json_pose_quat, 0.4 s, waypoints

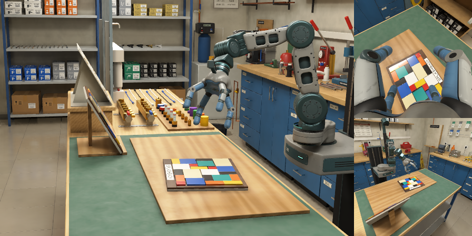R 582 197 232, 40 50 -76, 21 -86 -46, 137, tips 0 -78 157, 78 0 158, 0 78 158, -78 0 158. Base. Camera 1061 1698 563, -24 -95 -22, -97 24 1
{"arm": {"position": [0.582, 0.197, 0.232], "rotation": [0.256, -0.938, -0.050, -0.229], "gripper": 0.137, "thumb": [0.000, -0.078, 0.157], "index": [0.078, 0.000, 0.158], "middle": [0.000, 0.078, 0.158], "ring": [-0.078, 0.000, 0.158]}, "base": [0.000, 0.000, 0.000]}

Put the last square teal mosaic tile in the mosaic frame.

{"done": true}
